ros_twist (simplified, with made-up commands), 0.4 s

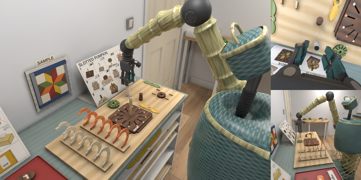R 723 -185 137, -1 -1 -100, 0 100 -1, 52. Camera 37 721 803, 48 -69 -54, -82 -58 2

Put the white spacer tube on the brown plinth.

twist: {linear: {x: 0.002, y: 0.004, z: -0.004}, angular: {x: 0.00, y: 0.00, z: 0.00}}
gripper: {position: 0.052}
